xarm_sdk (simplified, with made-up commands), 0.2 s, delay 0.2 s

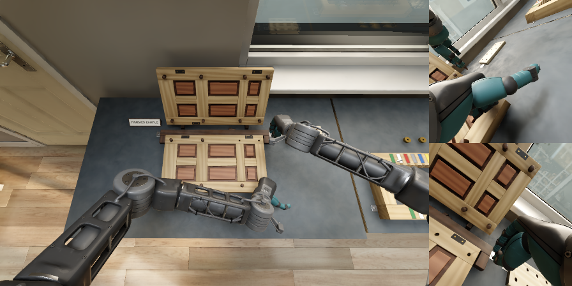R 534 -249 88, 0 0 -100, 100 0 0, 5, tips 15 35 124, 23 53 125, 6 57 125, -11 43 56. L 302 -199 18, 2 -1 -100, -85 53 -2, 0, tips 109 -41 66, 20 -42 64, 8 -42 62, -10 -38 58. Base. Head 0 69. Camera 216 0 785, 36 0 -93, 0 -100 0
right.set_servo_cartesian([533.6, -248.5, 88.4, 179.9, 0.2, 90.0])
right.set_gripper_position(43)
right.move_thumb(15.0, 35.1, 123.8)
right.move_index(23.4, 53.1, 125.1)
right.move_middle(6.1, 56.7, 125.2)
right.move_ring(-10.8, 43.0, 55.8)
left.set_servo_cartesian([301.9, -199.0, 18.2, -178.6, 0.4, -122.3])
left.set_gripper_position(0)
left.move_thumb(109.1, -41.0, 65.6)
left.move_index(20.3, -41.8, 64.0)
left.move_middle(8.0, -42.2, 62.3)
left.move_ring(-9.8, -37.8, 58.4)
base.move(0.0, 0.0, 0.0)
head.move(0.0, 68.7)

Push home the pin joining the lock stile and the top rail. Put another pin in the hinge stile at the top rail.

right.set_servo_cartesian([523.3, -198.5, 76.5, 180.0, 0.2, 90.0])
right.set_gripper_position(0)
right.move_thumb(16.3, 44.8, 120.6)
right.move_index(22.7, 48.6, 123.5)
right.move_middle(5.9, 51.2, 122.9)
right.move_ring(-10.8, 43.1, 55.8)
left.set_servo_cartesian([307.5, -193.3, 44.2, -179.7, 0.3, -121.8])
left.move_thumb(109.2, -40.5, 65.8)
left.move_index(20.3, -41.2, 64.1)
left.move_middle(3.6, -39.5, 69.1)
left.move_ring(-9.8, -37.8, 58.5)
base.move(0.0, 0.1, 0.0)
